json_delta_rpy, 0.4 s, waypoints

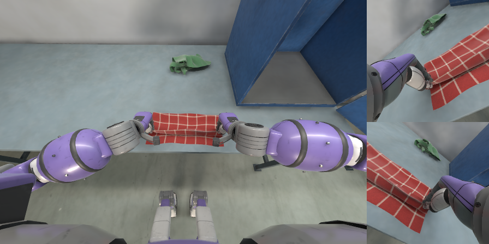R 357 -156 840, 3 0 -100, 100 0 3, 0, tips 15 40 125, 22 50 126, 4 46 125, -12 47 121. L 363 140 838, 4 0 -100, -100 0 -4, 0, tips 13 -37 125, 21 -49 125, 4 -50 126, -12 -47 122. Base. Head 0 62. Camera 140 0 1322, 47 0 -88, 0 -100 0

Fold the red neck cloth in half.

{"right": {"position": {"x": 39.9, "y": -1.7, "z": 35.2}, "rotation": {"roll": -0.1, "pitch": -0.5, "yaw": 0.0}, "thumb": {"thumb_x": 6.0, "thumb_y": 44.4, "thumb_z": -26.9}, "index": {"index_x": -4.3, "index_y": -27.2, "index_z": -14.8}, "middle": {"middle_x": 1.0, "middle_y": -11.1, "middle_z": -7.4}, "ring": {"ring_x": 0.0, "ring_y": -0.1, "ring_z": 0.0}}, "left": {"position": {"x": 39.2, "y": -1.4, "z": 36.4}, "rotation": {"roll": 0.1, "pitch": -0.5, "yaw": -0.1}, "thumb": {"thumb_x": 8.9, "thumb_y": -47.1, "thumb_z": -28.4}, "index": {"index_x": -3.1, "index_y": 26.0, "index_z": -14.8}, "middle": {"middle_x": 1.1, "middle_y": 15.7, "middle_z": -9.4}, "ring": {"ring_x": 0.0, "ring_y": 0.1, "ring_z": 0.0}}, "base": {"forward": 0.0, "left": -0.2, "turn_left": 0.0}, "head": {"pan": 0.0, "tilt": -0.1}}
